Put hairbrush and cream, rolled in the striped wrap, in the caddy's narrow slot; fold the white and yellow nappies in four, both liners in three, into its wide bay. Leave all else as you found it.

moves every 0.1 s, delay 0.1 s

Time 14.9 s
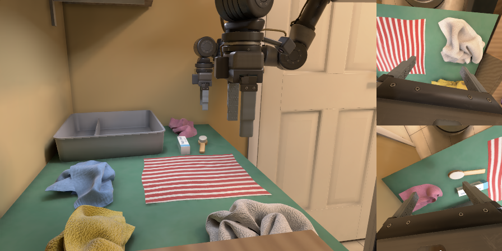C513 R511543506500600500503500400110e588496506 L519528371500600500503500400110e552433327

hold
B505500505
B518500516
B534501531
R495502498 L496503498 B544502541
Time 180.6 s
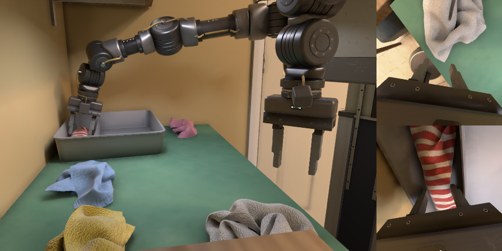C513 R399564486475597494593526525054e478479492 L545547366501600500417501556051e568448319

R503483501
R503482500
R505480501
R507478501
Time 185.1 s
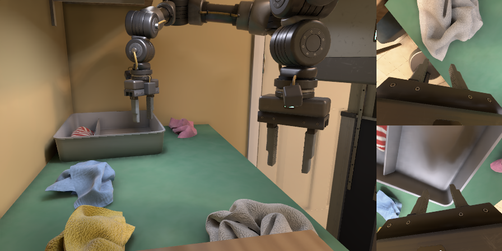C513 R459547468500600500559500581051e485454518 L543547369501600500419501558051e561448319

R496500478500496500500 L510500489500496500500 B500500477
R496500477500496500500 L511500489500495500500 B500500477
R496500475500496500500 L512500488500495500500 B500500476
R496500473500495500500 L512500487500496500500 B500500476
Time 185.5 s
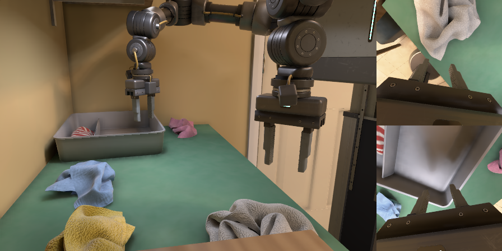C513 R460547471500600500560500580051e488454519 L541547370500600500420500560051e557448319

R496500472499495500500 L513500486500495500500 B500500476
R495500472499495500500 L513500486500495500500 B500500476
R495500472500495500500e495496473 L513500486500495500500 B500500476
R495500472500495500500e495496472 L513500486500495500500 B500500476
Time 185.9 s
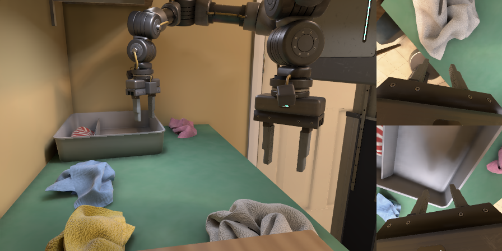C513 R460547472500600500560500580051e491454519 L541547370500600500420500560051e552448318

R496499471500495500500e495498472 L513500486500495500500 B500500477
R496499472500495500500 L513500486500495500500 B500500477
R496500472500495500500 L513500487500495499500 B500500478
R495500473500495500500 L512500487500495499500e509497491 B500500480
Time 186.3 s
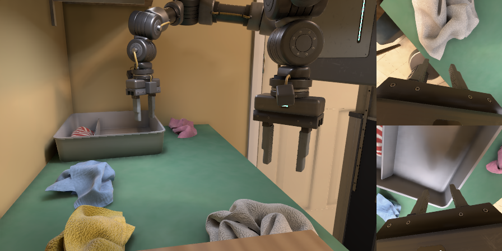C513 R460547472501600500561500580051e495454516 L541547370500600500420500560051e547448317

R495500474500495501500 L512500487500496500500e509496491 B500500481
R496500475500496501500 L511500488500496500500e509498489 B500500483
R497500477500496500500 L511500489500496500500e509501489 B500500484
R497499478500496500500 L510499490500496500500e508501491 B500500486
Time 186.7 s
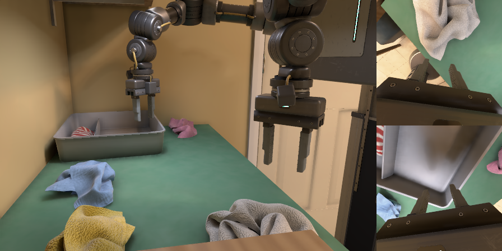C513 R460547471500600500560500580051e497454514 L541547370501600500420500560051e544447317

R497499481500496500500 L509499491500496500500 B500500488
R497500483500497500500 L508500492500497500500 B500500490
R497500485500498500500 L507500492500497500500 B500500493
R498500487500498500500 L506500493 B500500495
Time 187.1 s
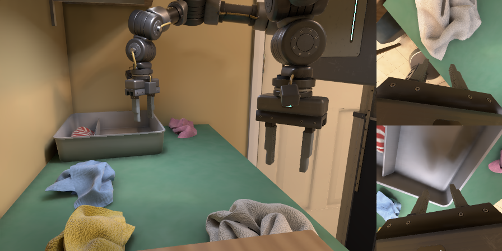C513 R460547470500600500559500581051e499454511 L542547369500600500419500559051e542448316

R498500490 L505500494500498500500 B500500497
R499500492500498500500 L503500496
R499500495 L503500498
R499500496 L502500499
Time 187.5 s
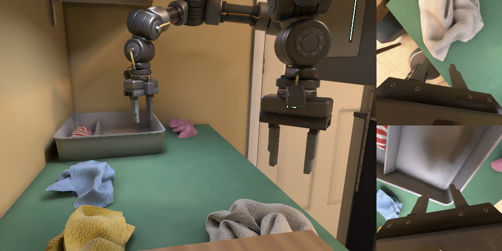C513 R459547467501600500558500582051e499455507 L543547367500600500418500558051e543448314

R500500497 L502500499499499500500
hold
L500499500500500500500
hold
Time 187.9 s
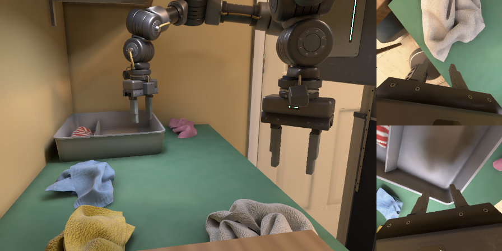C513 R459547466501600500558500582051e499455506 L544547367500600499418501557051e543448315

L500500500
hold
hold
hold
R509500502500502500500 L500503502500497500500
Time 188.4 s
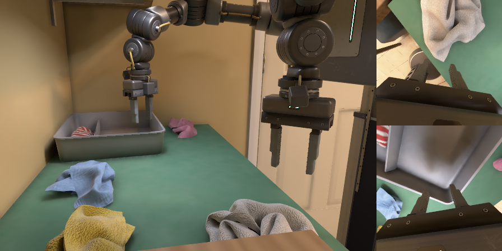C513 R459547466501600500558500582051e499455506 L544547367501600500418500557051e543448314

R520500504500505500500 L500507505500492500500
R534501506500509500500 L499512508500487500500
R543501508500511500500 L499515511500484500497
R548501509500512500500 L499516512500482500500
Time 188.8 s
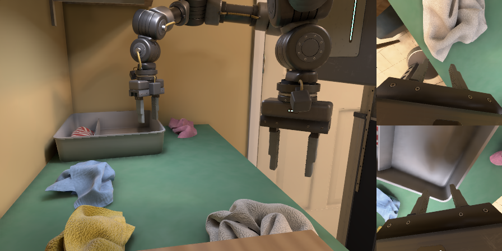C513 R466547467500600500562500578051e499455512 L544549369501600500413500549051e541450316

R549501509500512500500 L499517512500481501500
R550501509500513500500e505496521 L499517511500481501500
R549502509500513500500e505490515 L499517511500482500500
R549501508500513499500e505489512 L499517509500484500500
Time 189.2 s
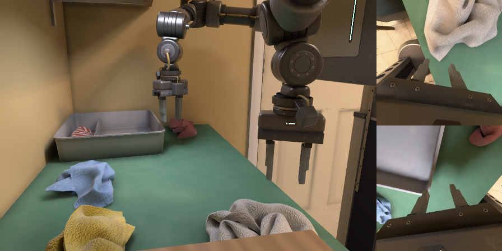C513 R487548471499600500576501565051e502454525 L543557374500600500403500524048e536458322

R548501508500512499500e504497512 L500518507500488500500
R540501507500510499500e502501511 L500518503500493501500
R530500505500508499500 L500518501
R517501503 L501518499
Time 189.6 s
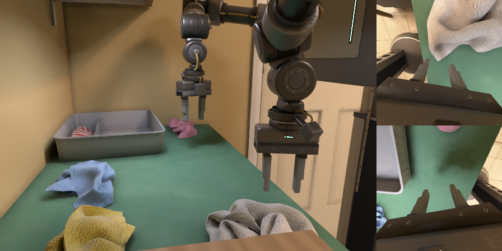C513 R502548473499600500584501554051e503453528 L543563376500600500400500510048e534463324

L501518498
R501500500500500500500 L500515498
L500511498
L500506499
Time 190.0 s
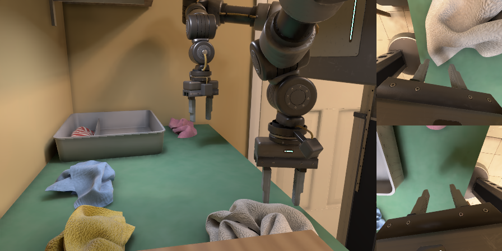C513 R506548474500600500586500551051e503453529 L543570375500600500400500510048e534470324

hold
hold
hold
L501501500
hold
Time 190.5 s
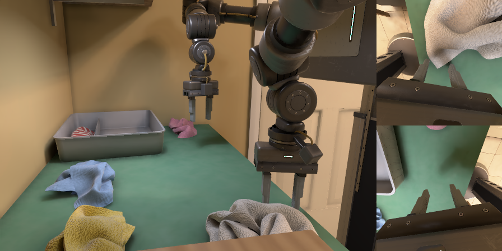C513 R506548474500600500586500551051e503453529 L543571375499600500400500510048e534471324

L502502500
L502502500
hold
hold
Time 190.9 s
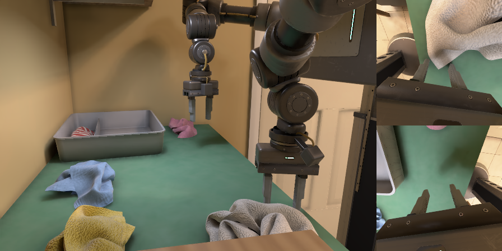C513 R506548474500600500586500551051e503453529 L544572375500600500400500510048e534471324

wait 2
L500501500
L500503500
L500503500
L500503500
L500503500
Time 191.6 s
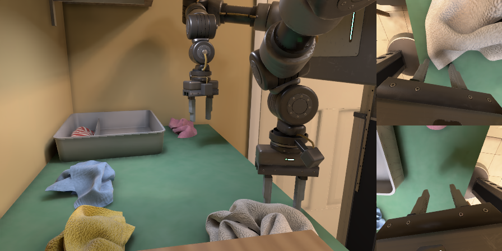C513 R506548474500600500586500551051e503453529 L544573375500600500400500510048e534472324

L500503500
L500503500
L500503500500500500494
L500503499
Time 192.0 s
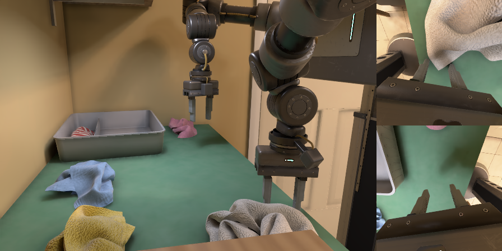C513 R507548474500600500586500551051e503453529 L544573375500600500400500510048e535472324

hold
hold
L500502499500500500494
hold
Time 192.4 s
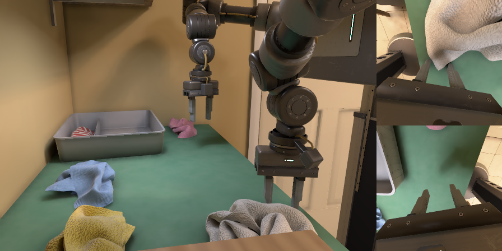C513 R507548474500600500586500551051e503453529 L544573375500600500400500510036e535472323

L500503500
hold
L501503500500500500495
hold
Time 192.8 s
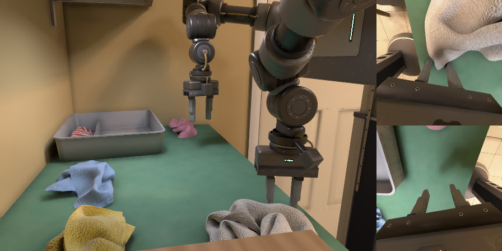C513 R507548474500600500586500551051e503453529 L544573375500600500400500510031e535472323

L500502499500500500497
hold
L500503499500500500497
hold
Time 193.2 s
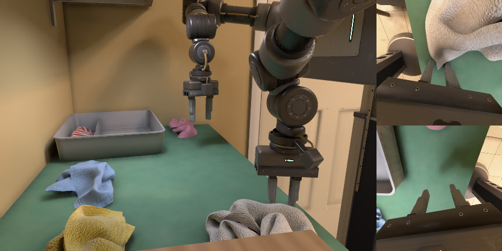C513 R507548474500600500586500551051e503453529 L544573375500600500400500510025e535472323

L500503500500500500497
hold
L500502500500500500497
hold
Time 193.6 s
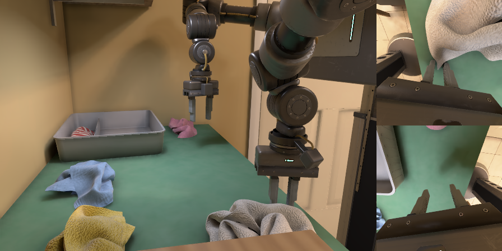C513 R507548474500600500586500551051e503453529 L544573375500600500400500510019e535472323

L500502500500500500497
hold
L500503500500500500496
hold
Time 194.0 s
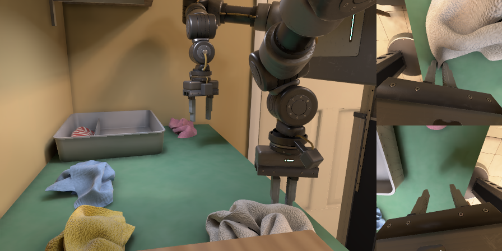C513 R507548474500600500586500551051e503453529 L544573375500600500400500510013e535472323

hold
L500502500
L500502500500500500496
hold
L500503500
